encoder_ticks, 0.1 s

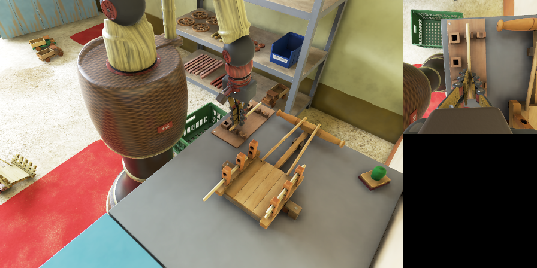R joints -22 0 52 109 30 19 -108, 372 192 45, -3 17 -99, 98 20 0, 6. Torso joints 256. Base. Camera 856 -344 689, -56 43 -71, 61 79 0
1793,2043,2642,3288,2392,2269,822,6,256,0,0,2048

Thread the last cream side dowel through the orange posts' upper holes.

1843,2023,2620,3305,2354,2300,813,0,256,0,0,2048
